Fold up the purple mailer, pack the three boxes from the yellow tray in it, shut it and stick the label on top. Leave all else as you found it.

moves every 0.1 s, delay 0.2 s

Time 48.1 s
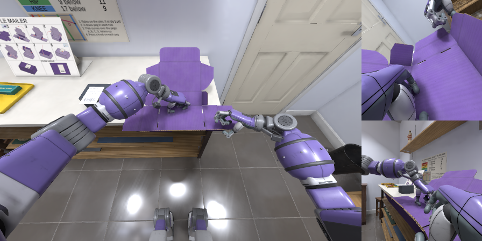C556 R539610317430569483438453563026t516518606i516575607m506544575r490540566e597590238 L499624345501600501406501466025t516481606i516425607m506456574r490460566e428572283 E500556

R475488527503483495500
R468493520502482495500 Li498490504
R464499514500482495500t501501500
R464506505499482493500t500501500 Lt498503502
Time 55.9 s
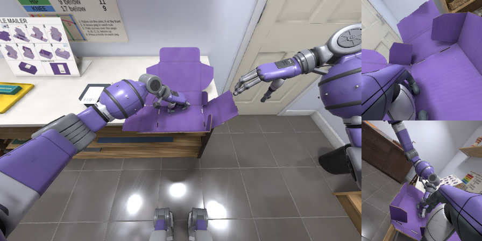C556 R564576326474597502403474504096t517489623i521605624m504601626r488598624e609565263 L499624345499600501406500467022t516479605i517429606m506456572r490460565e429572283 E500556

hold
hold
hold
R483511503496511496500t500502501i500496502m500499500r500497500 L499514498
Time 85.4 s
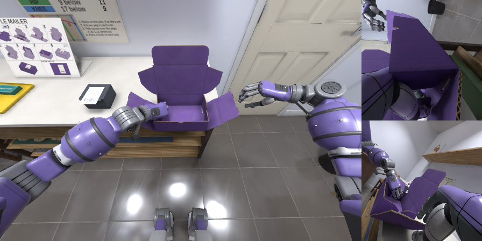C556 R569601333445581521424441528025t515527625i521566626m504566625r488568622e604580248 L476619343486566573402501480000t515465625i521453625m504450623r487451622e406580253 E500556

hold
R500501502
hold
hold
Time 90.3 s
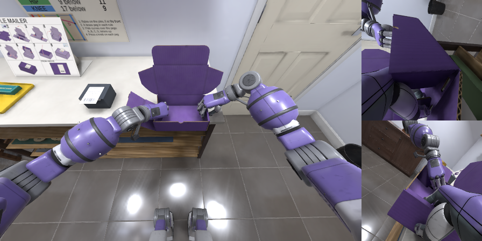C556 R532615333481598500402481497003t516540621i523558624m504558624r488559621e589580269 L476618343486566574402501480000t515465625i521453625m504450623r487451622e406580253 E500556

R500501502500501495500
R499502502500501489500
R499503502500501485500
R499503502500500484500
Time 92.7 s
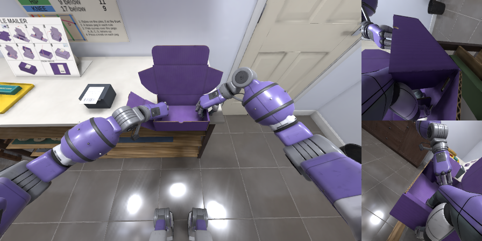C556 R531615333499600500400499496009t514536623i519560625m502560624r488560620e588578273 L476618343486566574402501480000t515465625i521453625m504450623r487451622e406580253 E500556

Ri501506501m501506501
Rt501497501m501501501
Rr500501501
R500501502500501499500
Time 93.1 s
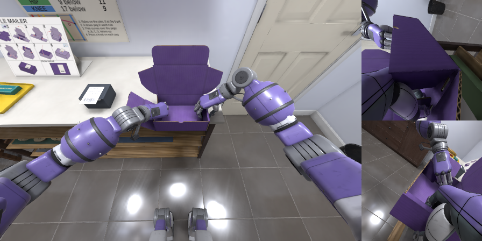C556 R531615333499600500400499496028t514526624i520569625m503569625r487568621e588578273 L476618343486566574402501480000t515465625i521453625m504450623r487451622e406580253 E500556

R500490502
R500472502
R500462501
R500462501499500500500
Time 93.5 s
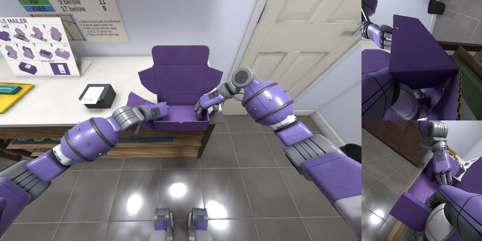C556 R531612333500600501400500497028t515526624i520569626m504568625r487569622e588576274 L476618343486566573402501480000t515465625i521453625m504450623r487451622e406580253 E500556

R505472501
R513485502
R514499502
R507509501
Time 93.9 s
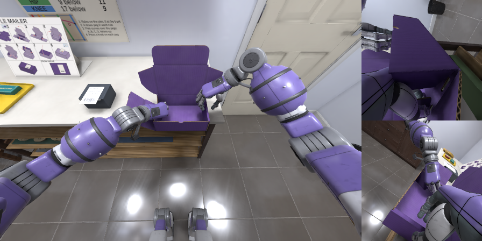C556 R533599333500600500400500497028t515526624i520569626m504568625r487569622e591572276 L476618343486566574402501480000t515465625i521453625m504450623r487451622e406581253 E500556

R501513501
R500513501
R500512501i501500500m500501501
R501513501
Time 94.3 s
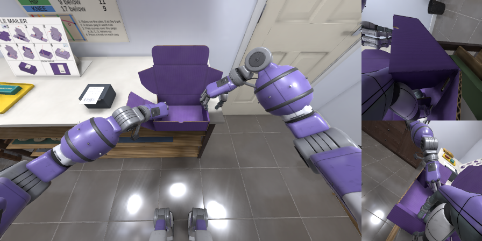C556 R535600333499600500400499497027t515526624i521568625m504567624r487569622e591573275 L476618343486566574402501480000t515465625i521453625m504450623r487451622e406581254 E500556

Rm500503502
R502512501i500502501m500504502
Ri500503501
R502512501m500505503
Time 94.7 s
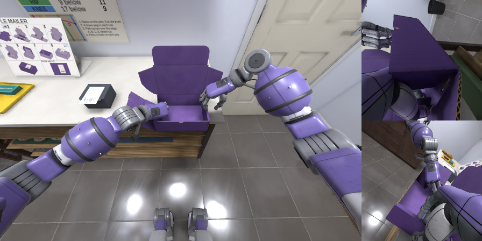C556 R535601333498600501400498497026t515526624i521567625m504566624r487569622e591573275 L476619343486566574402501480000t515465625i521453625m504450623r487451622e406581254 E500556

Rm500505503
Ri500503501m500506503 Lt502482494i499507497
R502511501m500506504 L497512501t501491498i499503499r500502499
R502510501i500504502 L497508501t500501500i500499500r500499500
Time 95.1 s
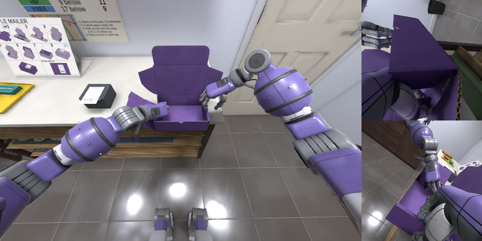C556 R535601333498600501400498497026t515526624i521567625m504566624r487569622e591573275 L476618343486566574402501480000t515465625i521453625m504450623r487451622e406581254 E500556

R501509501m500507504 L497505501m500499500
L498503502t500501500i501498500m500498500r500498500
L498501501495501500500t501501500i501496501m500497501r500497500
Ri500503500 L497497501489503500500t501503499i501495500m500496500r500496500
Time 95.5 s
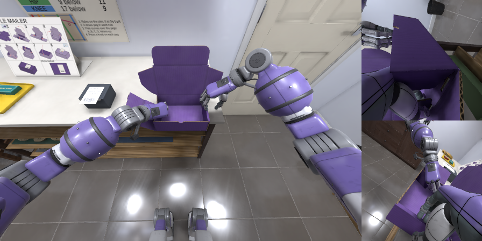C556 R535600333498600501400498497027t515526624i521568626m504568625r487569622e591573275 L476618342485567573402500480002t514467625i521453624m504449623r487449622e406580254 E500556

L495489502481505499500t501508499i501481500m500489501r501489500
Rm499507504 L495479502475507498500t501510499i500479500m500488501r500484500
L496465503472508497500t500505500i499485500m500490502r500488499
L496453504473508497500t500499500m500495501
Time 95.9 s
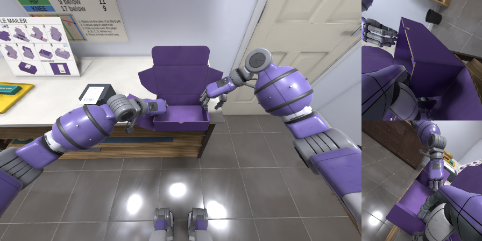C556 R535600333498600501400498497028t515526624i521569626m505568625r487569622e591573275 L474614342491583555401498487021t515474624i522438625m504439624r488439622e402570263 E500556

Ri500501500 L491444499476505494500i499500500
Ri500498499 L483446489480499489500m500499500
Rm498509504 L470453482484493483500m500499500
Ri500498500 L459460479487489478500
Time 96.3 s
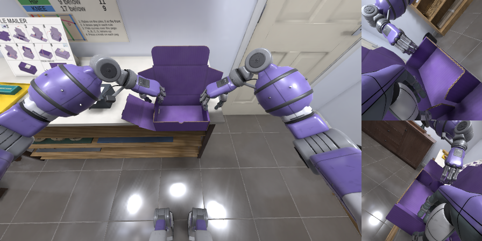C556 R535600333498600501400498497028t515526624i521570626m504567624r487569622e591573275 L471594339502597526400504492025t515473624i521433625m504434625r487432621e401558271 E500556

Rm498510504 L449476483491487475500
L440492492495488473500
Rm499511505 L438511498499490474500
L440527498501492477500
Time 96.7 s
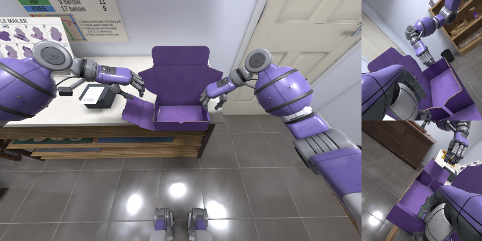C556 R535600333498600501400498497027t515526624i521569626m504567624r487569622e591573275 L452583331531594516410535475025t515473624i521433625m504433625r487432621e388554253 E500556

Rm499511505 L457544495501494483500
L477557493501496490500e508525487
Rm499512505 L492550494500498496500e509521494
Ri500499499 L499525498e505510499
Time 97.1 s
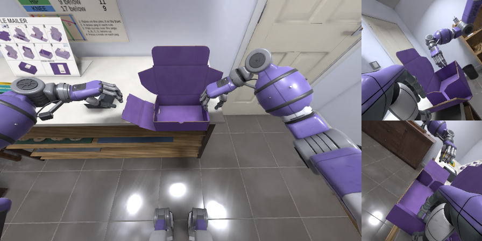C556 R535600333498600501400498497027t515526624i521569626m504567625r487569622e592573275 L435598329553582522424557469025t515473624i521433625m504433625r487432621e388562242 E500556

L500507500e501502500
Le499499500
Rm499512505
hold
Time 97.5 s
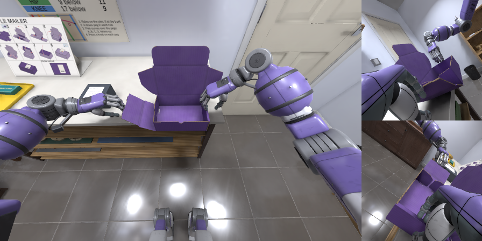C556 R535600333498600501400498497027t515526624i521568625m504567625r487569622e591573275 L434604328553582522425558468025t515473624i521433625m504433625r487432621e389564242 E500556

Rm499513505
R501509501 L504501503500501498500
R501508501m498513505 L510500505501502496500
Ri500500501 L518497506502503494500
Rm498513505 L525493504502505494500
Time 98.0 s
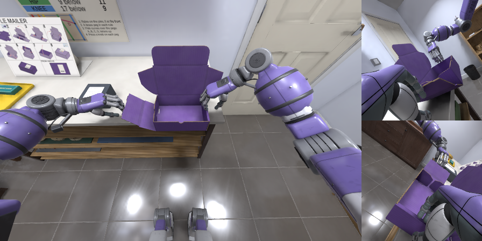C556 R536600333499600501400499497028t515526624i521569625m504568625r487569622e592573275 L436604329555580522426560470025t515473624i521433625m504433625r487432621e390566243 E500556

L529487503502506495500
L533482503502508494500
L534485503501509494500e511506517
L532492504501510495500e513507519
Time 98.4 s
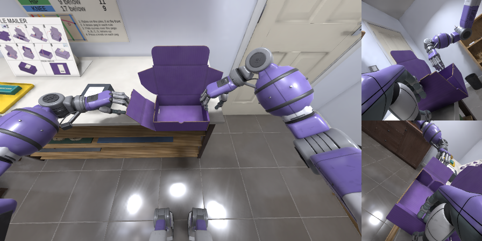C556 R536600333499600501400499497028t515526624i521569626m504568626r487569622e592573275 L446599330562575521428566477025t515473624i521433625m504433625r487432621e394569247 E500556

L532497504501510495500e516508520
L531500504500510496500
L528502504500509497500
Ri500499499m499513504 L525505503500508498500
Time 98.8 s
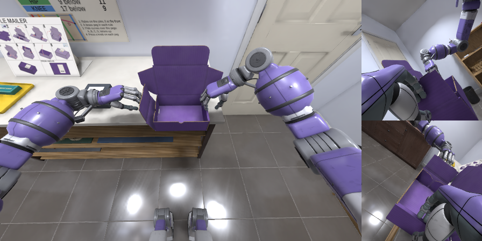C556 R536600333499600501400499497028t515526624i521569626m504568626r487569622e592573275 L460596331571570512431572488025t515473624i521433625m504433625r487432621e400572256 E500556

L520508503500507498500
L516511503500507498500
L511513503500505499500
L508515502i501500501
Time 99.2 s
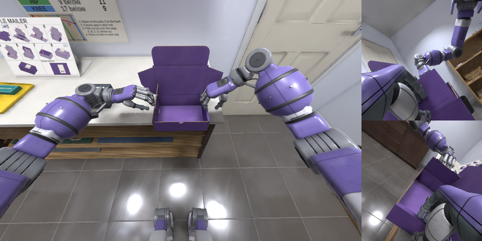C556 R536600333499600501400499497028t515526624i521569625m504568626r487569622e592573275 L470598331574567504433574496025t515473624i521433625m504433625r487432621e407576262 E500556

L505516501
L502516500500500502500i500502500
Ri500498500 L501516501500500503500
L500516501500500505500m500504500
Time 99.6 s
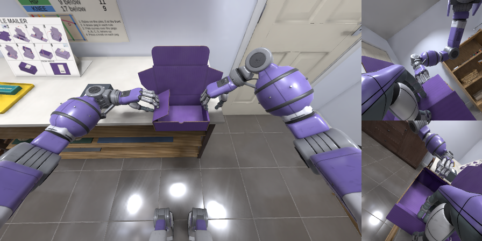C556 R536600333499600501400499497028t515526624i521569625m504568626r487569622e591573275 L473603332574567502433574499027t515473624i522432626m504430626r487432621e410577264 E500556

Rm498513503 L501515501499500509500i500504499m500503499r500502500
L503512501499499515500t500496500i500507499r500505500
L505509501499499520500t500494499i500508499r500501500e488487503
Ri499498500 L506511501500500522500e489485505
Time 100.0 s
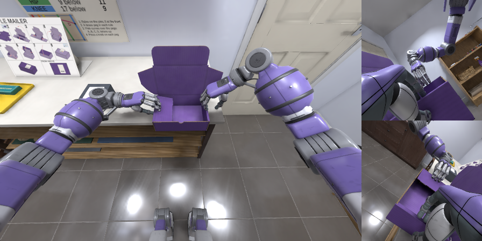C556 R536600333499600501400499497028t515526624i521569625m504569625r487569622e591573275 L473607332569573501427569499027t515473624i521431626m504431626r487433621e410576265 E500556

L506512501499500522500i499506499r500501500e492485507
Rm499512504 L506512500499499521500
Ri500498500 L506512500499499521500m500501500
L506512500500500521500t500498500
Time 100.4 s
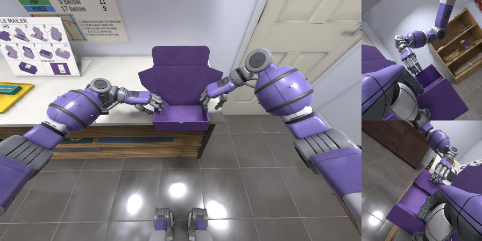C556 R536600333499600501400499497028t515526624i520569626m503569625r487569622e592573275 L474609332545589501411545498022t515470623i521433626m504432625r487433621e406570268 E500556

L506512501500500521500i500503499
Rm499511504 L505512501500500521500t500498500
L504509501500500516500t500499500i500501500m500499500
Ri500497499m500511505
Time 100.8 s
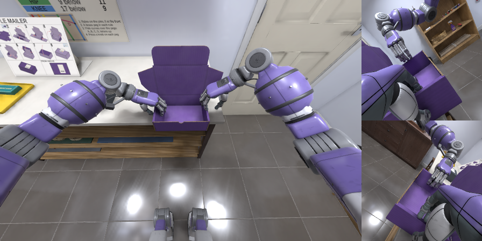C556 R536600333499600501400499497028t515526624i521569626m504569625r487569622e592573275 L475614332513599500401513498024t515472624i521435625m504433625r487435621e407565273 E500556

Lt500499500i501500500
Lt500499500
hold
Ri501497499m499511504 L499504500499500503500t501487496i499506498m500503499r500501500
